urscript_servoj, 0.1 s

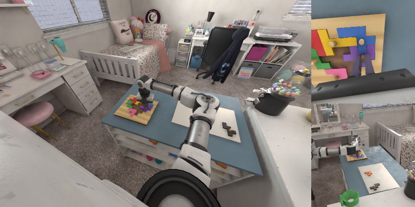R joints 9 90 -94 91 89 -86 -112, 691 326 35, 1 0 -100, 24 -97 0, 12. Torso joints 527. Base. Camera 243 35 601, 64 31 -70, 43 -90 0
servoj([0.1622, 1.5723, -1.6459, 1.5860, 1.5572, -1.4953, -1.9628])
rq_move(228)
set_torso([0.527])
set_base([0.000, 0.000, 0.0000])

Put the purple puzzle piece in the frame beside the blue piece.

servoj([0.1606, 1.5709, -1.6482, 1.5845, 1.5561, -1.4953, -1.9626])
rq_move(182)
